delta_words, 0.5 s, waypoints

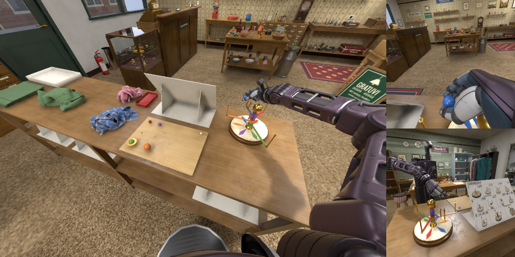R 265 374 563, -59 71 39, 54 0 84, 16, tips 13 24 104, 20 52 106, 5 54 105, -9 36 48, -18 35 43. Base. Head -10 47. Camera 587, 0 73 68, 100 0 0

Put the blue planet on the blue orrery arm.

R right 79 down 12 away 16 cw 6 close 15t501508498i499496498m500496499r500500500l500500500 B500500500
